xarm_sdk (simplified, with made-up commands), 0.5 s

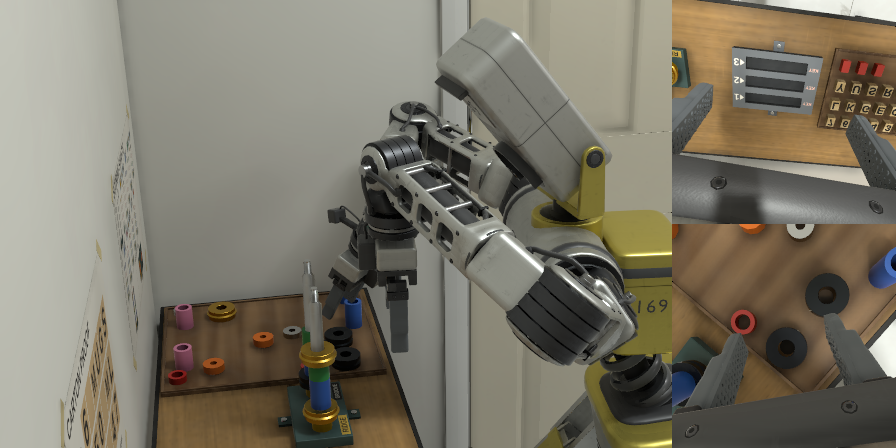R 380 -224 121, 39 -25 -89, -54 -84 0, 64. L 305 245 322, 0 0 -100, 0 100 0, 110. Base. Camera 363 1465 945, 1 -93 -37, -100 1 -5
right.set_servo_cartesian([379.8, -224.3, 121.1, -179.8, -27.6, -32.5])
right.set_gripper_position(493)
left.set_servo_cartesian([305.1, 244.6, 321.9, -179.9, 0.0, -180.0])
left.set_gripper_position(850)
base.move(0.0, 0.0, 0.0)

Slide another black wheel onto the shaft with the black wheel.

right.set_servo_cartesian([386.8, -288.0, 85.6, -180.1, -34.0, -47.0])
left.set_servo_cartesian([305.1, 244.7, 322.0, -180.0, 0.0, -180.0])
